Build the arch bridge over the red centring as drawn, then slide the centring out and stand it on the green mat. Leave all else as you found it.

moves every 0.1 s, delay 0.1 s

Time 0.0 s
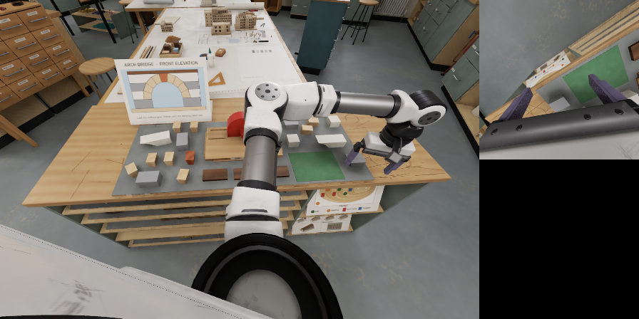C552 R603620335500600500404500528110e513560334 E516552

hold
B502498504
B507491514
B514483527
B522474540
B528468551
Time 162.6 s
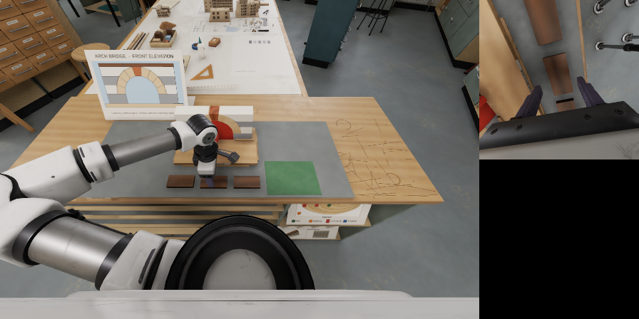C555 R474640329499600500499500400068e411559268 E500555

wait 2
R500504500
R500510500500500499500
R500519500
R500525500
R500523500
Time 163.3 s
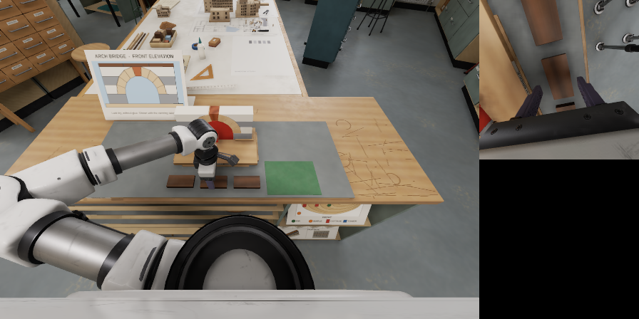C555 R474646329500600500499500400068e411561269 E500555

R500517500
R500510500
R500506500
hold
hold
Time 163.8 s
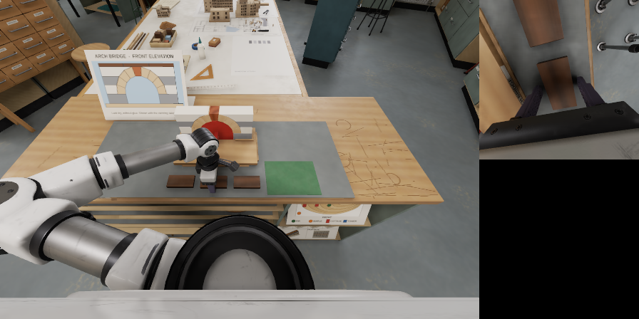C555 R474653329500600500499500400068e411566270 E500555

R500500500500500500472
hold
hold
hold
hold
hold
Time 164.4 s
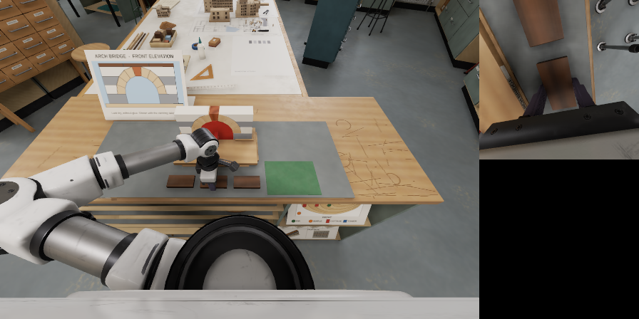C555 R474653329500600500499500400049e411566271 E500555

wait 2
R500493500
R500485503
R500473510
R500465518
R500460526
R500460532
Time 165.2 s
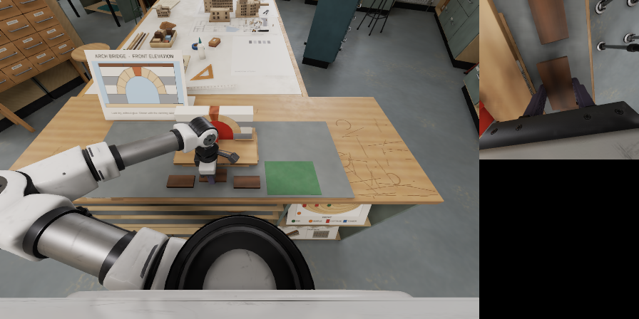C555 R474643333500600500499500400049e412561272 E500555

R500461537
R500463540
R501465541
R501466542
R500467543
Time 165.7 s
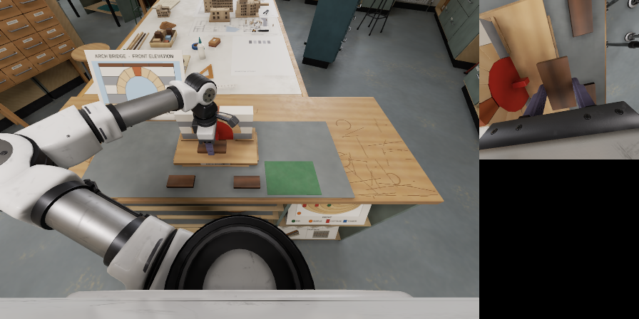C555 R474623352500600499499499400049e417552282 E500555

R500469543
R500471545501499500500
R500474546
R500482544
R500492539
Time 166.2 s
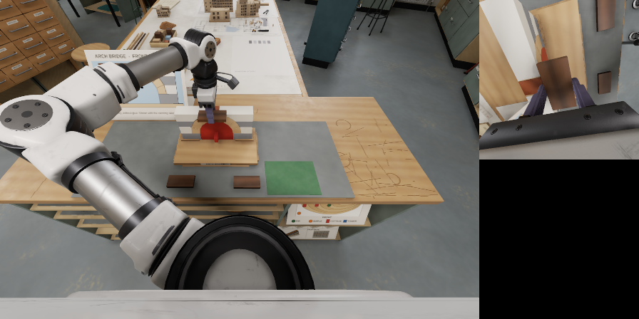C555 R474608374500600500500500400049e427548297 E500555

R500504527
R499511514
R499511505
R500506502
R500503500
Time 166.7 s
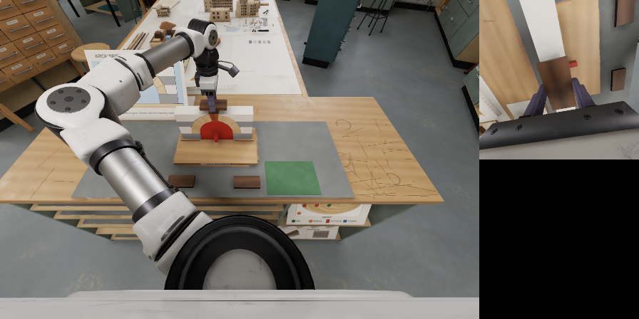C555 R474608386500600500500500400049e433550306 E500555

hold
hold
R500500500
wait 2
R500501500
R500503500
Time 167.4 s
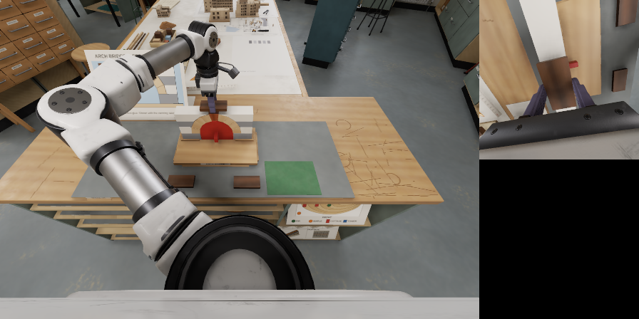C555 R474609387500600500500500400049e433551306 E500555

R500505501
R499505501499500500500
R499505500
R500505500
R500504500
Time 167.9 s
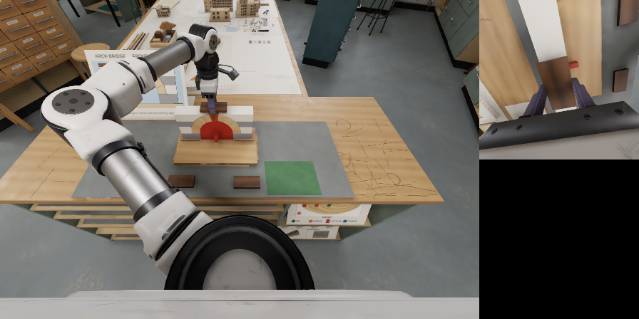C555 R473611387500600499500499400049e433552306 E500555

R500503500
R500502500500500500515
hold
hold
hold
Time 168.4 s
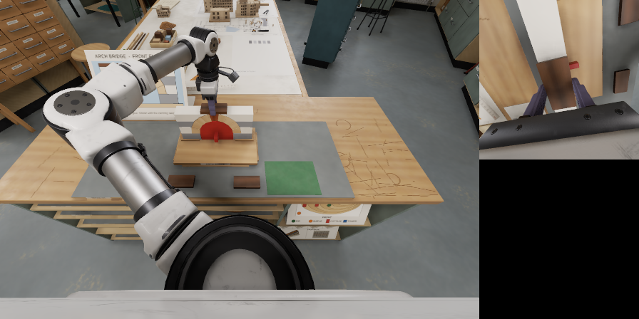C555 R473613387500600499500499400049e433552307 E500555

hold
hold
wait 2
R500493499
R499484498500500500504
R495472492
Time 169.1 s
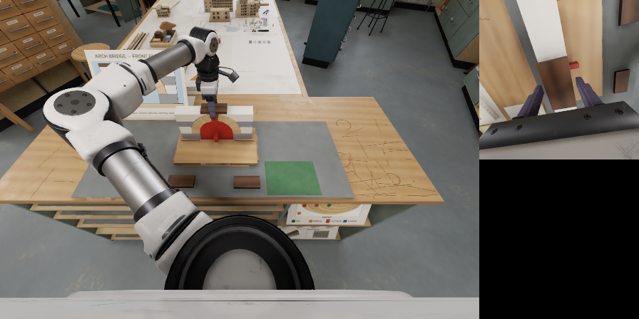C555 R473612387500600499500499400064e433552306 E500555

R491467484
R485476473
R480491464
R476509458
R476520457
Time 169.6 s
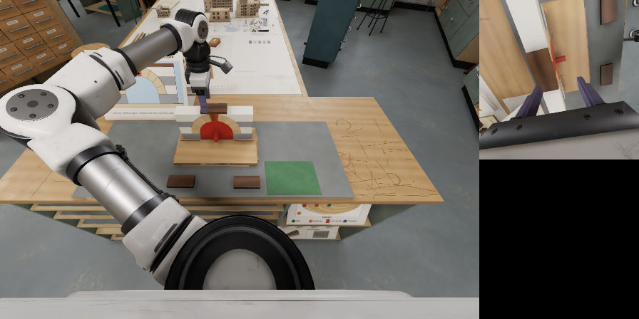C555 R468601376500600500500500400068e427546296 E500555

R476527457
R477530458
R477532459
R478533460
R478534461
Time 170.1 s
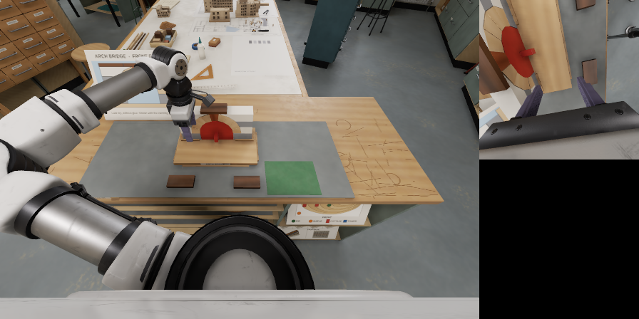C555 R456614355500600500500500400068e415550275 E500555

R479534462
R479535463
R481535465
R485531472
R489526480
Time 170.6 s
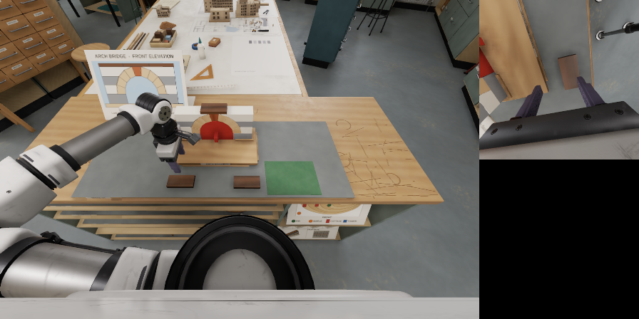C555 R445632335500600500500500400068e409558254 E500555

R494518489
R497510495
R499504499
hold
hold
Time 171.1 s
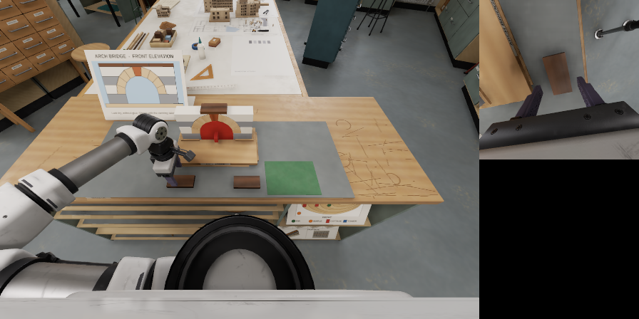C555 R442640330500600499500499400068e408562248 E500555

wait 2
R500504501500501501500
R501510501501501501500e499509501
R501520500
R501525500
R500524500
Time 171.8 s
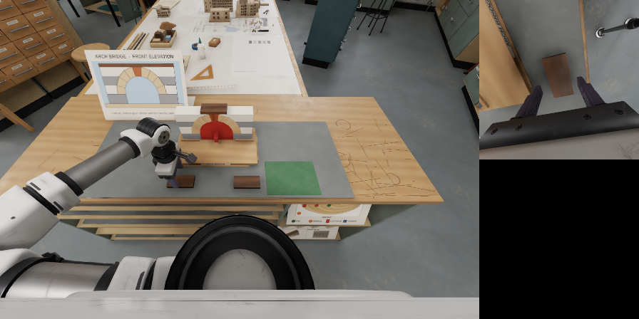C555 R442644330500600500499500400068e408565249 E500555

R500518500501500501500
R500511500
R500505500
R500502500
hold
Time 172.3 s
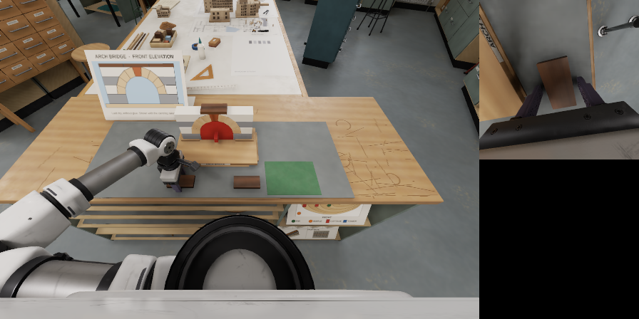C555 R442653330499600501499501400068e408569250 E500555

R500500500500500500472
hold
hold
hold
hold
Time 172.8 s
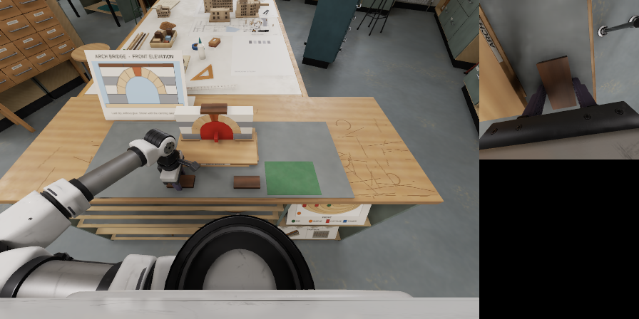C555 R442653330499600501499501400050e408569250 E500555

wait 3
R500492501
R501483504
R501469513
R501460522
R502455532
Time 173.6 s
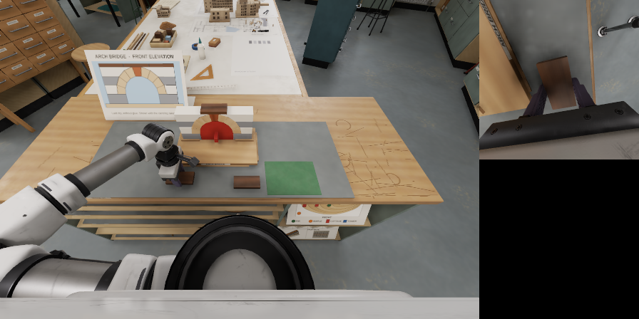C555 R442646332498600501499501400049e408566251 E500555

R502456538
R503458543
R503460545
R503462546500500500500
R503464547
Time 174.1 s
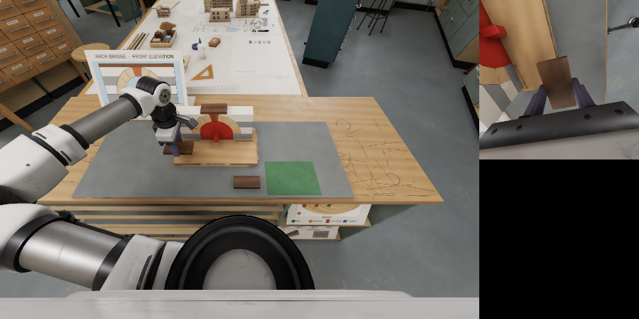C555 R443624351499600500499500400049e412556268 E500555

R503466548
R503469549500499500500
R505475549
R506484547
R506498535
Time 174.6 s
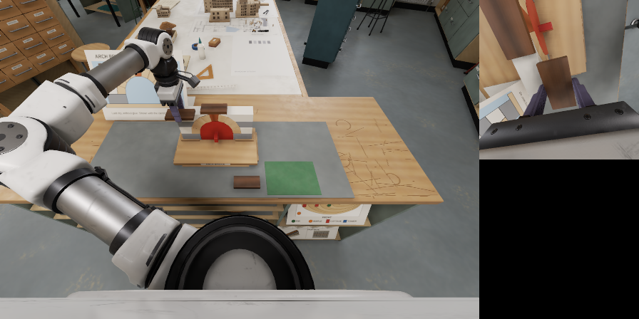C555 R445607376499600500500500400049e422551290 E500555

R505509520
R503512508
R501507503
R500504501
hold
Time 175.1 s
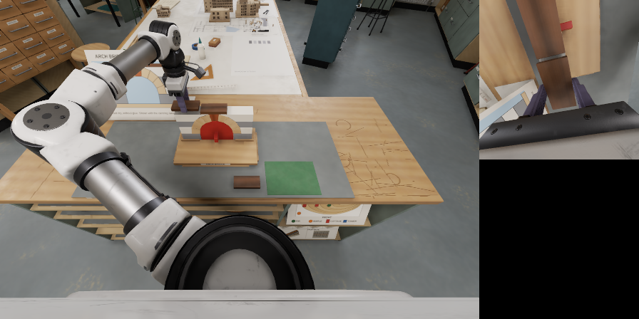C555 R447609387499600500500500400049e427553299 E500555

hold
hold
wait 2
R501502500
R501504500
R502506500
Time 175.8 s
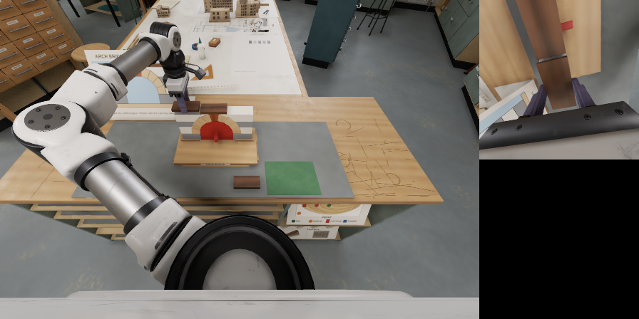C555 R448610387499600500500500400049e427553299 E500555

R501505500
R501505500
R501504500
hold
R501501500500501499515
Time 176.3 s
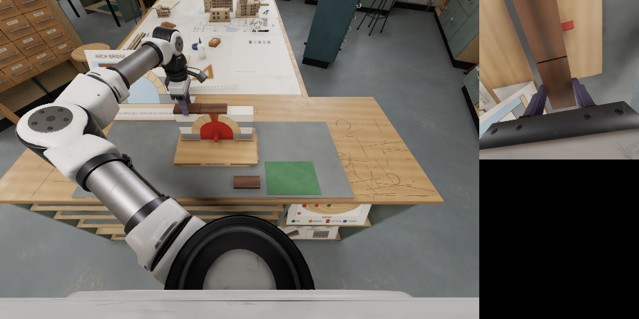C555 R448613387499600500500500400049e427554299 E500555

hold
R500500500500500500500
hold
R500500500
hold
hold
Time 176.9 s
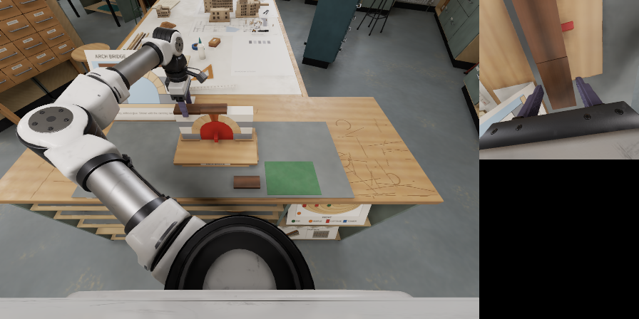C555 R448613387499600500500500400064e427554299 E500555

hold
R501494499
R503486496500500500504
R512479488
R521477478
R530482470
R535490464
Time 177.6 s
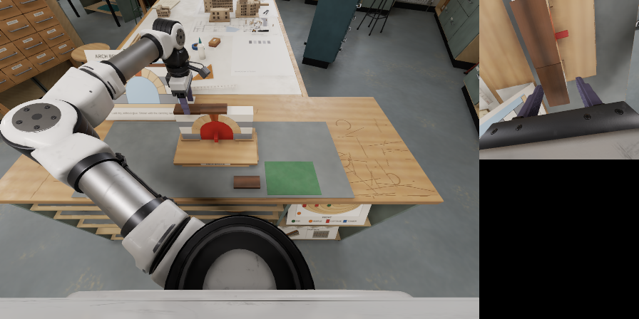C555 R453605382499600500500500400064e426550296 E500555

R538499462500500499500
R538506461
R537513462
R537518463
R536522464
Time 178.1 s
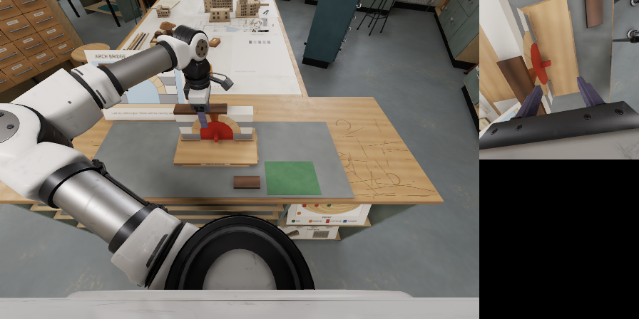C555 R471605363499600501500501400068e422546288 E500555

R534525465
R533528466
R532530467
R532532469
R531533470
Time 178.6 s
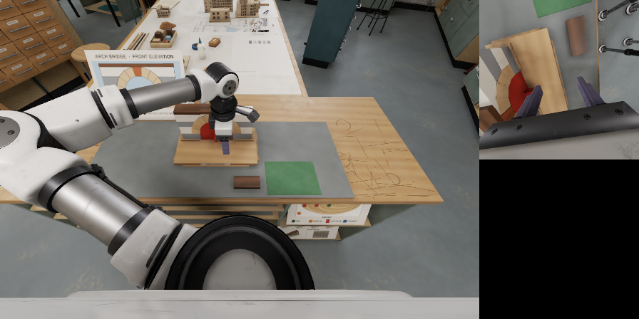C555 R489619345499600501500501400068e421548287 E500555

R529534471
R527534472e506517517
R521530478
R515525485
R508517492
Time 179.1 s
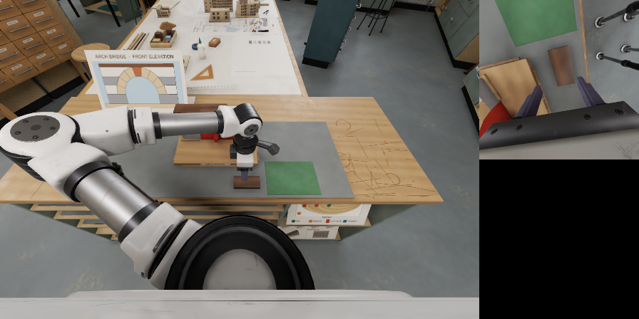C555 R503635331500600501500501400068e423555295 E500555

R503510497
hold
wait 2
R500500500
hold
hold
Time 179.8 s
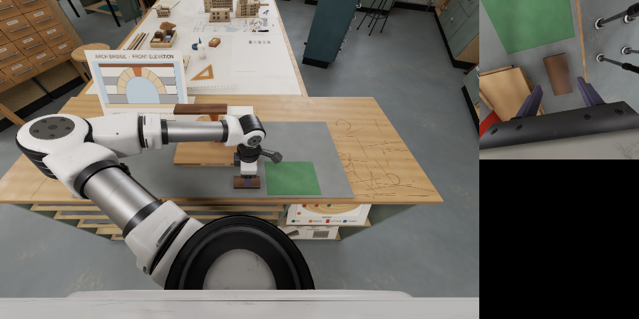C555 R505640329500600500500500400068e424558297 E500555

R500505500
R500510500
R500519500499500500500
R500524500
R499523500
R499517499
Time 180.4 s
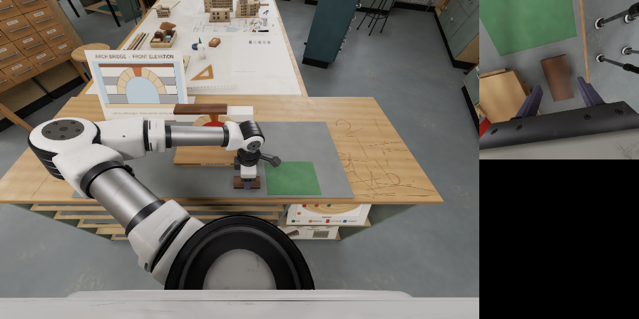C555 R505647329500600499500499400068e425562298 E500555

R500510499
R501506500
hold
hold
hold
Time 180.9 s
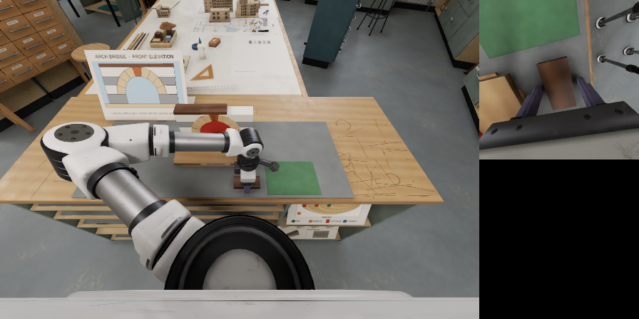C555 R505653329500600499500499400068e425565299 E500555

R499500500500500500472
hold
R500500500
hold
hold
hold
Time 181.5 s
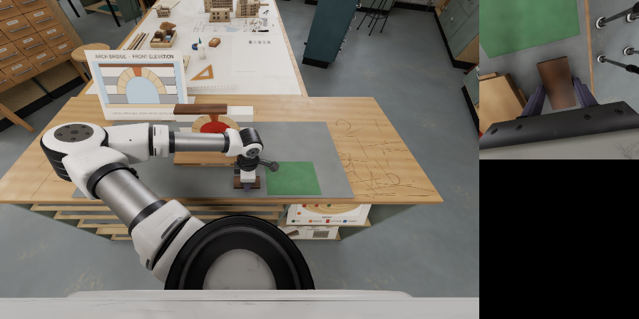C555 R505653329500600500500500400050e425565299 E500555

hold
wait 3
R500493501
R500485503
R499474510
R499465518
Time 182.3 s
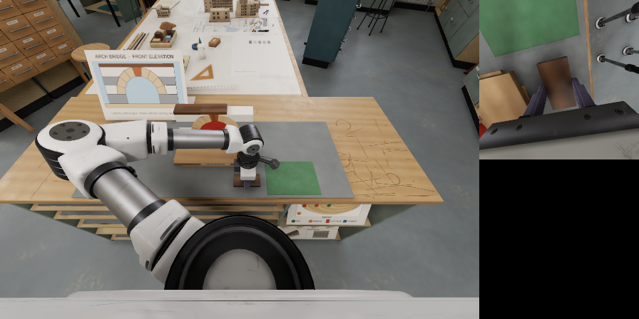C555 R505649330500600500500500400049e425563299 E500555

R499460527
R499460533
R499461537
R498463540
R498465541
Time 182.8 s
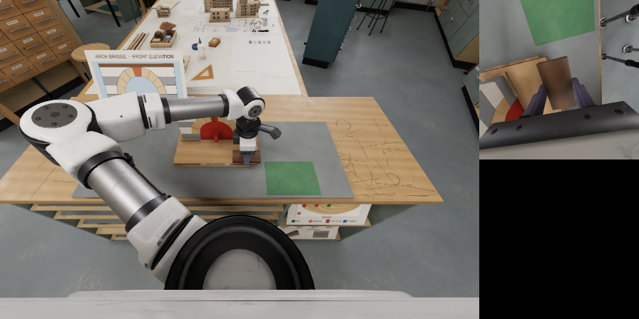C555 R504629345500600499500499400049e428553300 E500555

R498467542
R498468543
R498469544
R497471545
R496474546501500500500
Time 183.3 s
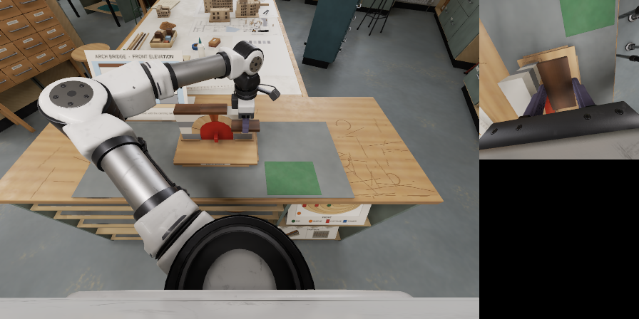C555 R503612367500600499500499400049e435548307 E500555

R495483544
R495493540
R495504527
R495510514
R496510505
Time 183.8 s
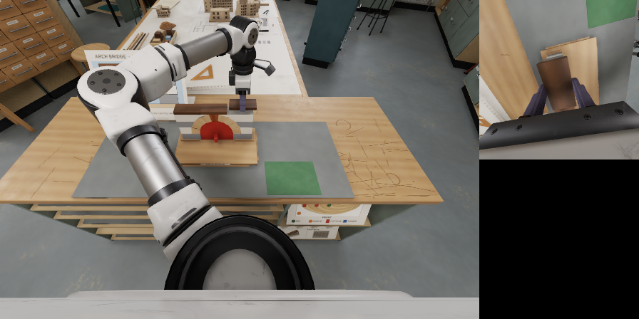C555 R501607386500600499500499400049e444548315 E500555

R499506502
R500503500
hold
hold
hold
R500500500
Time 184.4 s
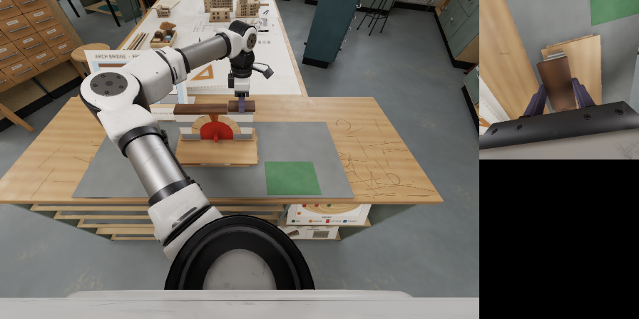C555 R500609387500600500500500400049e444550316 E500555

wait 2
R500501500
R499503500
R498504500
R498505500
R498505500500500501500
R498505500
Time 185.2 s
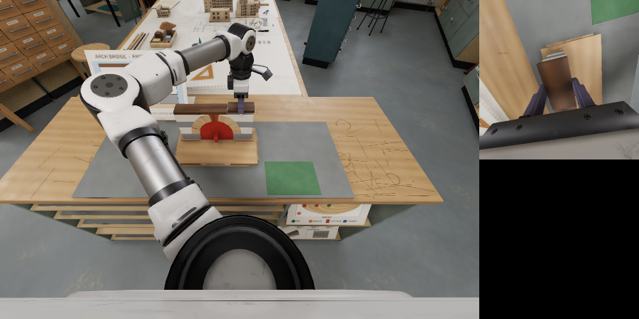C555 R499611387500600500500500400049e444551316 E500555

R499504500
R500503500
R500502500500500500515
hold
hold
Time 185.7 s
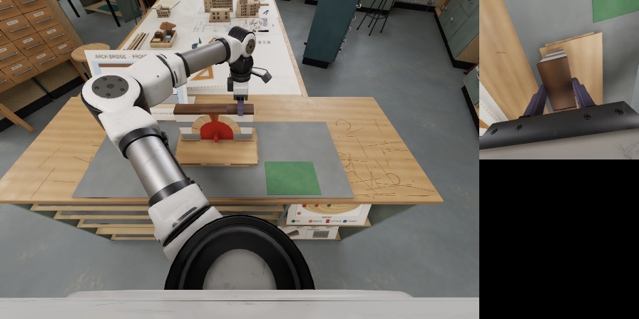C555 R499613387499600500500500400049e444551316 E500555

hold
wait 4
R499492500
R497483498500501500500
R489472491500508503500
R479467484500517506472
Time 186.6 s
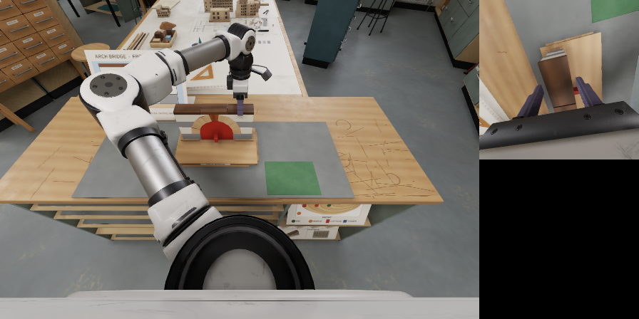C555 R498610386499600500499500400064e444550315 E500555

R470470477501525508500
R465479473502530509500
R463488473504532510500
R465494476505533510500
R471508481506532510500
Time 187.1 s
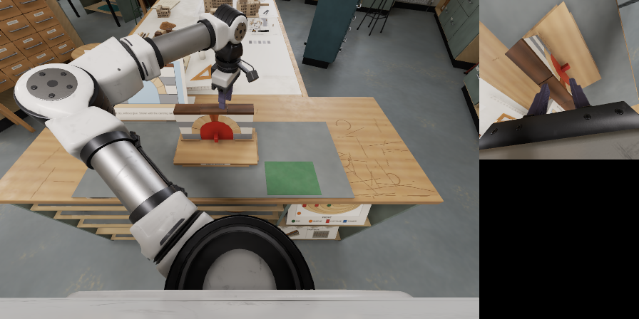C555 R484597375487599507457500410036e434541302 E500555

R478521487506532509500
R486533494507532508500
R492538500508533507500
R496541503509533505500
R498543504510532504500
